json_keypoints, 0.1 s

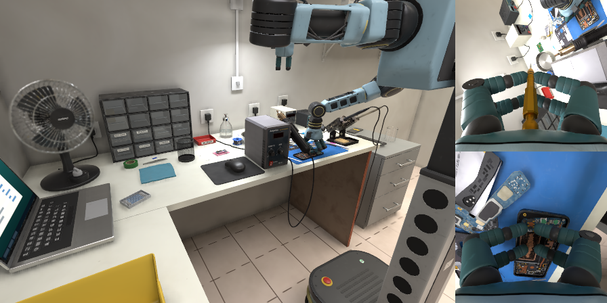R 436 -1 749, 0 0 -100, -98 -21 0, 7, tips 19 -12 109, 19 11 108, -19 12 109, -19 -12 109. L 459 200 1170, 55 -42 -72, -57 44 -69, 4, tips 19 10 109, 19 -11 109, -19 -5 108, -19 6 107. Base. Camera -335 847 1214, 83 -41 -39, -45 -89 -2
{"right": {"points": [436.3, -0.4, 869.3, 449.0, 2.1, 749.2, 422.7, -3.5, 749.3], "thumb": [18.6, -11.8, 108.8], "index": [18.6, 11.4, 108.1], "middle": [-18.6, 12.0, 109.3], "ring": [-18.6, -12.0, 108.8]}, "left": {"points": [392.7, 250.1, 1256.3, 452.1, 204.9, 1161.6, 466.0, 194.4, 1178.4], "thumb": [18.6, 9.5, 108.9], "index": [18.6, -10.9, 109.1], "middle": [-18.6, -5.5, 107.7], "ring": [-18.6, 5.8, 107.4]}, "base": [0.0, 0.0, 0.000]}

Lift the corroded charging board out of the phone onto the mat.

{"right": {"points": [435.8, -0.2, 867.8, 449.0, 2.5, 747.7, 421.7, -3.2, 747.9], "thumb": [18.6, -11.9, 109.0], "index": [18.6, 12.4, 110.1], "middle": [-18.6, 11.6, 108.5], "ring": [-18.6, -12.0, 108.6]}, "left": {"points": [393.0, 250.0, 1256.3, 453.6, 204.0, 1163.1, 465.1, 195.2, 1177.0], "thumb": [18.6, 3.8, 105.0], "index": [18.6, -2.9, 103.8], "middle": [-18.6, 0.2, 103.8], "ring": [-18.6, 0.1, 103.6]}, "base": [-0.1, 0.0, 0.000]}
